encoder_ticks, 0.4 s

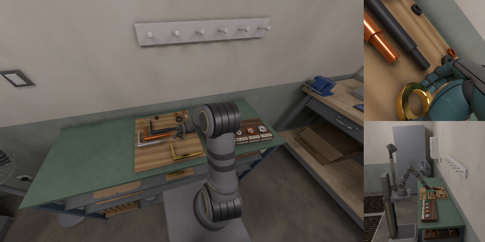R joints 7 26 7 124 -1 -6 -5, 496 18 22, 0 0 -100, 100 6 0, 54, tips 13 5 105, 17 73 106, 3 69 105. Torso joints 577. Base. Camera 16 138 688, 65 -18 -73, -26 -97 0
2123,2339,2124,3455,2040,1980,1997,54,13,5,105,17,73,106,3,69,105,577,0,0,2048

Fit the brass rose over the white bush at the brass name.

2122,2337,2124,3456,2041,1982,1997,42,13,15,104,17,65,105,3,66,105,577,0,0,2048
